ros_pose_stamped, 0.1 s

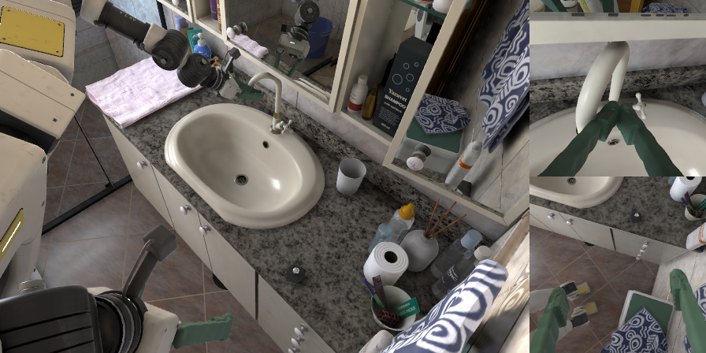R 427 -10 1272, 14 41 -90, 97 -25 4, 124. L 450 765 1021, 67 41 -62, 51 -86 -1, 0. Camera 553 -154 1770, -5 62 -79, 99 10 2
right_pose: {position: {x: 0.4270, y: -0.0098, z: 1.2722}, orientation: {x: -0.767, y: -0.601, z: -0.188, w: 0.121}}
right_gripper: {position: 0.1240}
left_pose: {position: {x: 0.4502, y: 0.7652, z: 1.0212}, orientation: {x: -0.867, y: -0.238, z: -0.422, w: 0.119}}
left_gripper: {position: 0.0000}

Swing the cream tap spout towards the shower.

right_pose: {position: {x: 0.4272, y: -0.0098, z: 1.2721}, orientation: {x: -0.767, y: -0.601, z: -0.188, w: 0.121}}
left_pose: {position: {x: 0.4476, y: 0.7751, z: 1.0212}, orientation: {x: -0.868, y: -0.235, z: -0.422, w: 0.117}}
